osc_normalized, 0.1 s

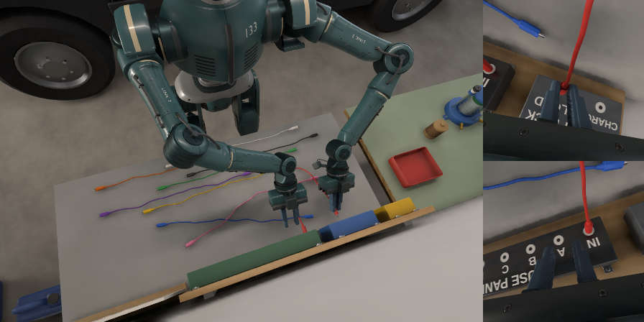R 558 84 909, 71 1 -71, 7 99 8, 25. L 556 259 879, 71 -10 -70, 0 99 -14, 11. Base. Camera 639 -159 1760, -36 17 -92, 31 95 5

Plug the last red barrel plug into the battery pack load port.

[0.000, 0.000, 0.000, 0.000, 0.000, 0.000, 0.54, 0.040, -0.009, -0.006, 0.000, 0.000, 0.000, 1.00, 0.000, 0.000, 0.000]
